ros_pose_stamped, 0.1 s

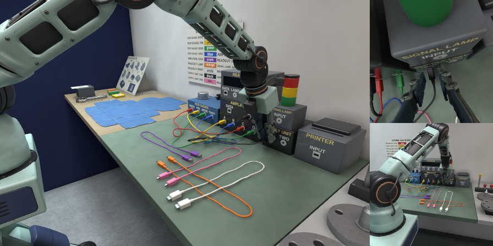R 738 -146 58, 43 2 -90, 1 -100 -1, 28. Base. Camera 131 -537 355, 54 77 -35, 81 -58 -3
pose: {position: {x: 0.7381, y: -0.1461, z: 0.0583}, orientation: {x: -0.976, y: -0.002, z: -0.218, w: 0.008}}
gripper: {position: 0.0281}
base: {forward: 0.0000, left: 0.0000, turn_left: 0.000}

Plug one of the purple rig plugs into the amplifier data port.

pose: {position: {x: 0.7239, y: -0.1462, z: 0.0703}, orientation: {x: -0.976, y: -0.002, z: -0.218, w: 0.008}}
base: {forward: 0.0003, left: 0.0000, turn_left: 0.000}
